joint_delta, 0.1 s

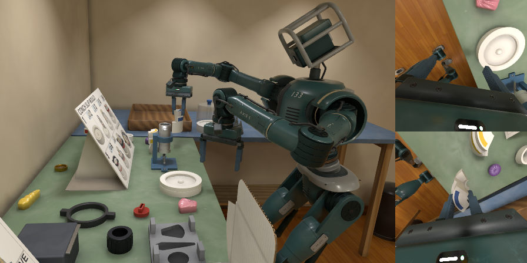R joints 109 48 -99 86 -77 96 -30, 507 -277 162, 0 1 -100, 92 -38 0, 30. L joints 84 49 -72 110 91 -103 -67, 429 202 108, 1 -1 -100, 79 -61 1, 110. Torso joints 337. Base. Camera 686 1135 482, -18 -94 -27, -98 17 5

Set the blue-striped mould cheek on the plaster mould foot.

R505502503501502506493470 L500500500501500500500500
